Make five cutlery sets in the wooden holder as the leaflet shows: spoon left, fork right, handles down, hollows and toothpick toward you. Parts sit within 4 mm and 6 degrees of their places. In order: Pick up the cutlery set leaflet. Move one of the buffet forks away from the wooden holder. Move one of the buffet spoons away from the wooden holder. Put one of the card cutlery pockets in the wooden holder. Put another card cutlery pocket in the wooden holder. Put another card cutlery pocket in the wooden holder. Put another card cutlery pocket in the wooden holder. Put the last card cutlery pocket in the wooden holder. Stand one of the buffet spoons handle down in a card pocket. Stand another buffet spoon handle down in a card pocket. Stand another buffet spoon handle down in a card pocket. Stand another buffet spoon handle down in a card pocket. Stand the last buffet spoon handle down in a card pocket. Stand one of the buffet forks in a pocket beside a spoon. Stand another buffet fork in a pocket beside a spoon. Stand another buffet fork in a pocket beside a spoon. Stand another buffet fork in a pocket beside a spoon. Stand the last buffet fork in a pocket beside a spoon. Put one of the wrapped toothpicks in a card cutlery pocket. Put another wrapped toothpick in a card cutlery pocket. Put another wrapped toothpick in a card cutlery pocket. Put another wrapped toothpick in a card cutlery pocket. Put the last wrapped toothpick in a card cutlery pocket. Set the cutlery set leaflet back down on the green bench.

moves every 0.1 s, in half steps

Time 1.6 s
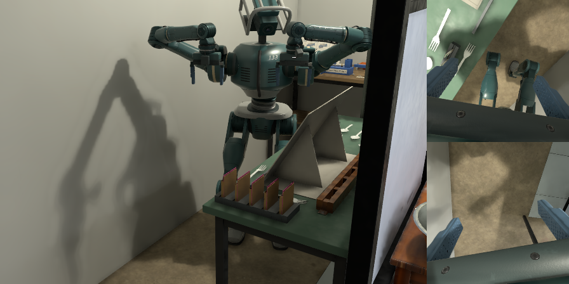C520 R494599699500600499598500480110e439556750 L580596678499600499402499521110e651555699

hold
R500496500 L500496500
R500486500e500486500 L500486500e500486500
R500474500e500472500 L500474500e500472500
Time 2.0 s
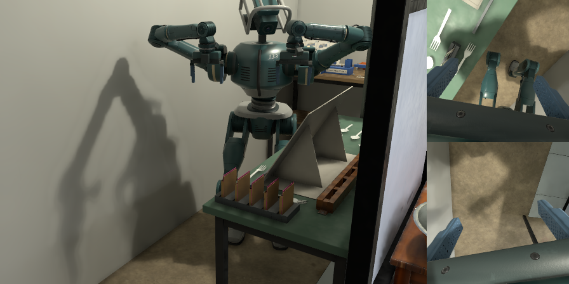C520 R494597699500600499598500480110e439555750 L580594678499600499402499521110e651554699

R500462500e500462500 L500462500e500462500
R500454500e500458500 L500454500e500458500
R500446500e502454500 L500446500e498454500
R500452500e502456500 L500452500e498456500
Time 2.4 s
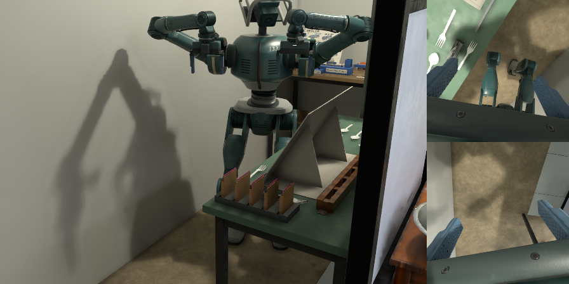C520 R494586699500600499598500480110e439546750 L580583678499600499402499521110e651545699

R500458500e500460500 L500458500e500458500
R500460500e500460500 L500460500e500458500
R500460500e500458500 L500458500e500458500
R500460500e500458500 L500460500e500458500
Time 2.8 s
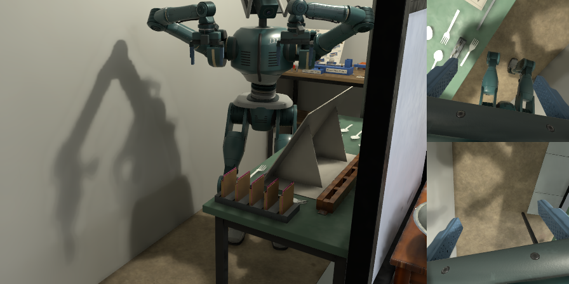C520 R494577699500600499598500480110e439537750 L580574678499600499402499521110e651535700

R500460500e500458500 L500460500e500460500
R500462500e500460500 L500462500e500460500
R500460500e500460500 L500462500e500460500
R500460500e500460500 L500460500e500460500
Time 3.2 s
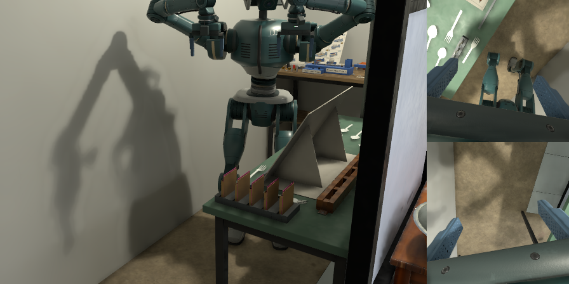C520 R494569699500600499598500480110e439528750 L580566678499600499402499521110e651527700

R500460500e500460500 L500460500e500460500
R500464500e500462500 L500464500e500462500
R500472500e498466500 L500472500e502466498
R500484500e498476500 L500482500e502476498
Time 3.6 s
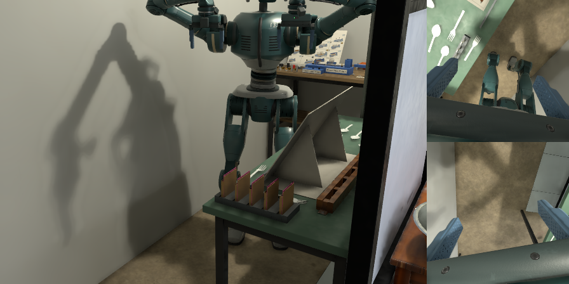C520 R494561699500600499598500480110e439520750 L580559678499600499402499521110e651518699

L500494500
hold
hold
hold
hold
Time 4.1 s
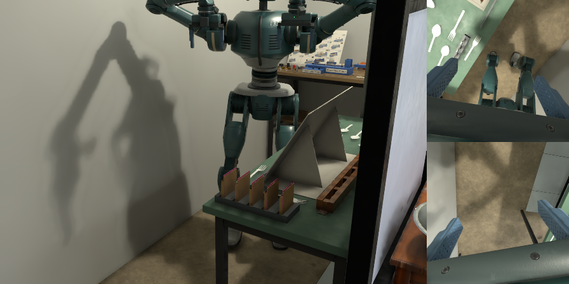C520 R494561699500600499598500480110e439519750 L580559678499600499402499521110e651517699

B501499501
B504497505
B509493512
B514489519
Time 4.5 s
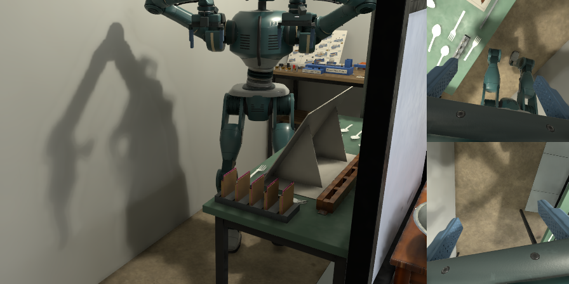C520 R493561695500600499598500482110e438519746 L580558677499600499402499518110e650517699

B519485525
B524482530
B528479536
B533476542
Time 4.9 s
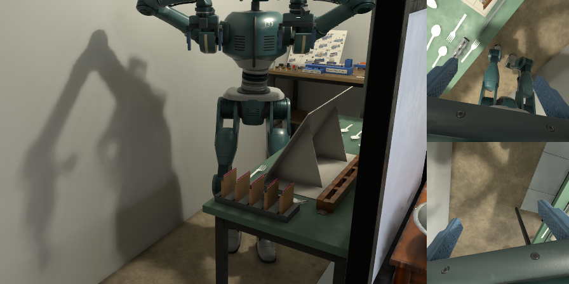C520 R492561680500600499600500492110e432519727 L580558670499600499400499509110e648517700

B537474547
B540471551
B542469554
B545468558
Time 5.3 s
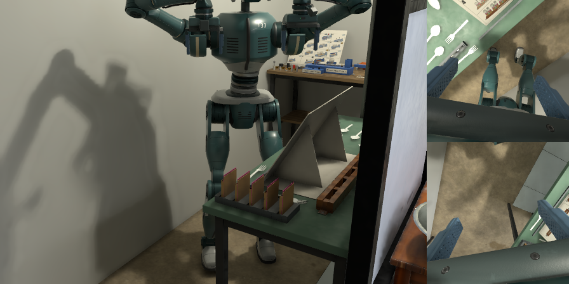C520 R493561655500600499600500508110e426519694 L581558659499600499400499493110e644517699

B547467560
B549465562
B550464564
B550465564
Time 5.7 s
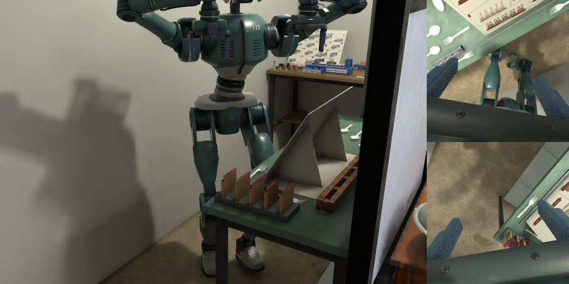C520 R499561626500600500596500526110e427519652 L585558647500600499403499474110e639517698

B550465564
B550465563
B549465562
B546467559
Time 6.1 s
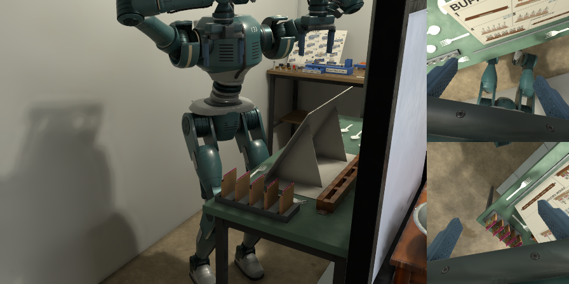C520 R511561599500600500590500544110e435519610 L591559635500600499410499456110e635517696

B544469557
B541471553
B538472549
B534474544
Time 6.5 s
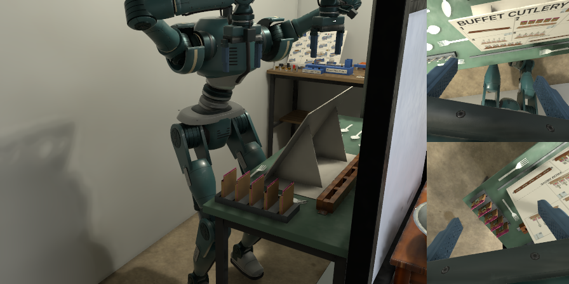C520 R524561578500600500582500558110e448519577 L598559627500600499418499443110e632517694

B530477539
B526481534
B522484528
B517487522
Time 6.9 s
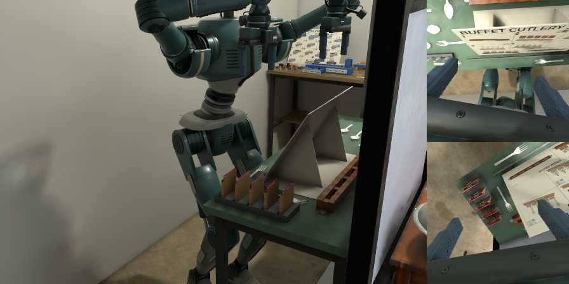C520 R534561567500600500576500565110e459519556 L603559622500600499424499435110e630517692

B511491515
B506495509
hold
hold
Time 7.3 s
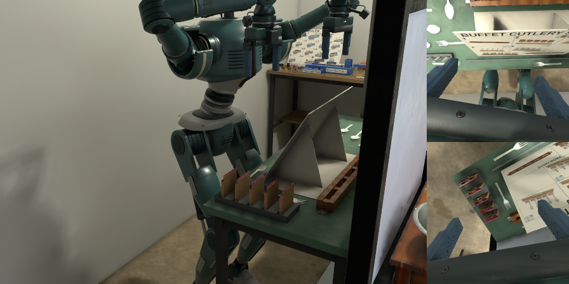C520 R537561564500600500574500567110e463519550 L604559622500600499425499433110e629517691

hold
hold
hold
R504496500504508504500 L491494516
R506492498506516506500 L480490533
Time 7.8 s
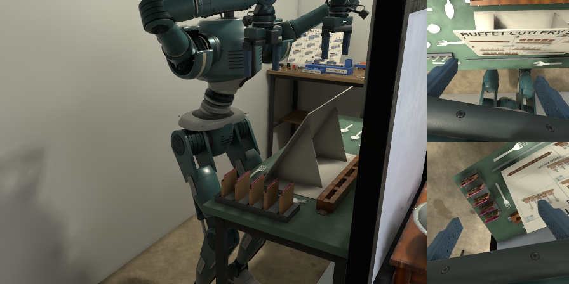C520 R537561564499600501576500565110e464518551 L603558623500600499425499433110e629517692

R512492499509522511500 L467496552
R518494499511528513500 L458506564
R526500498511530513500 L458514568e499504550
R532504498511530513500 L460516566e497504548
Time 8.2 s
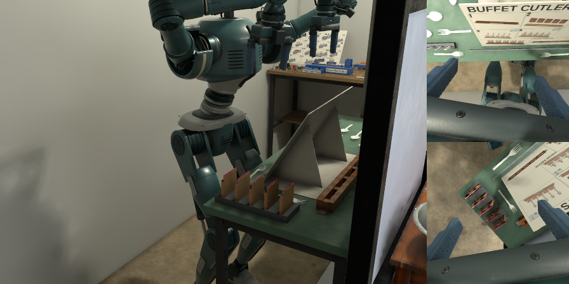C520 R541560564492599509587502549110e471517551 L596559636500600499425499433110e629518702

R536508498513532513500 L467514552
R540510496513532513500 L478510535
R544514495513530513500 L489506517
R548516497511530513460 L496502506
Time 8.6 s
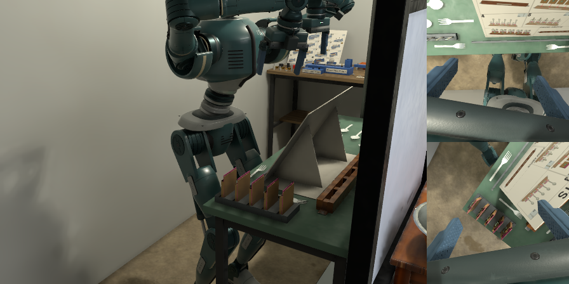C520 R549562563486596522596508528110e482517551 L590561644500600499425499433110e629519707

R550518497511532513460e558504507
R550520497513532513460
R552522499513530513460
R552526499511530513460
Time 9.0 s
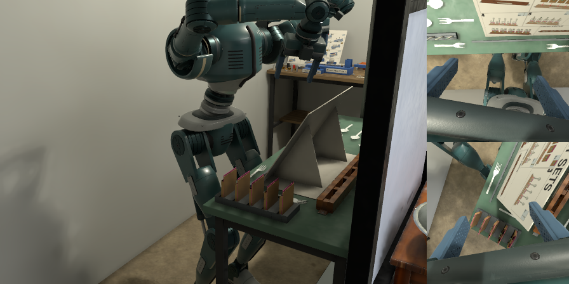C520 R560567563483592535599516506083e495519552 L590561644500600499425499433110e629519707

R552526499511532513460
R550526501513532513467
R550528503513530513500
R548528503511530513500
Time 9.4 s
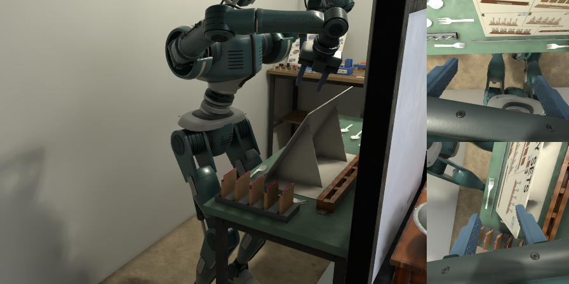C520 R571572563483586548595526485047e507526553 L590561644500600499425499433110e629519707

R544528505511530513500
R540528506511532513500
R536528506513532513500
R530526508513530513500
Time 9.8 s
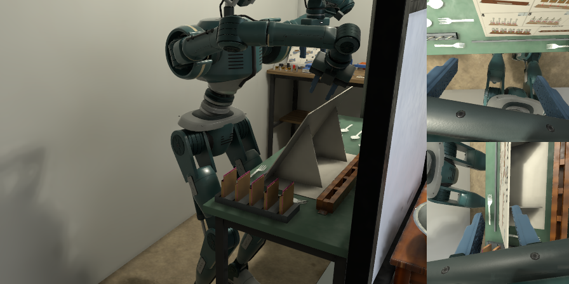C520 R580579564488580559586538467041e515533555 L590561644500600499425499433110e629519707

R523524509511530513500
R519524513511528513500
R511520513510522509500e498508496
R505518512506516506500e492502494
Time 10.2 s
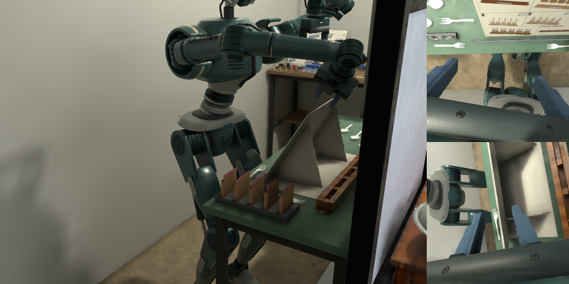C520 R584584566494573568574549454041e517538555 L590561644500600499425499433110e629519707

R502508506
hold
R500500500500502500500
hold
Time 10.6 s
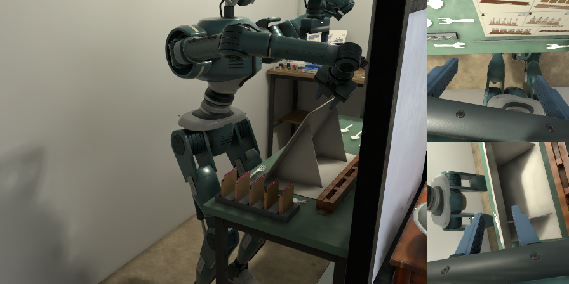C520 R585585567495573569572550452041e516538554 L590562644500600499425499433110e629519707

hold
R499512510
R497524520500500500481
R495532526
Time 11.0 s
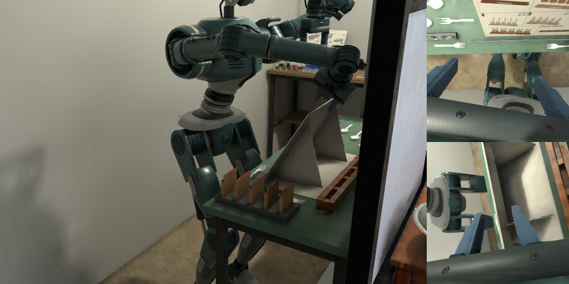C520 R584588569495573569571550451036e515538553 L590562644500600499425499433110e629519707

R495532526
R496530528
R499530526
R499528524
